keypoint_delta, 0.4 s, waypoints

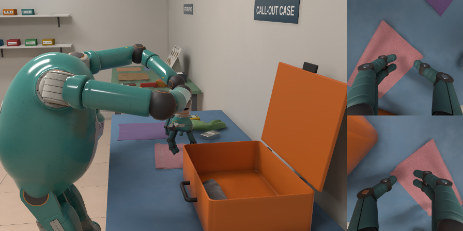R 28 553 1442, -1 100 -1, -87 -1 49, 35, tips 0 -27 145, 12 26 147, -12 25 147. L 9 554 1659, -1 100 -1, 76 1 64, 37, tips 0 27 146, 12 -26 147, -12 -26 147. Base. Camera 1419, 0 27 96, 100 1 0

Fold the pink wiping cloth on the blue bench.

R510510503485499485525501515t500501500i500500500m500500500 L509511498480499513526501490t500499500i500501499m500501499
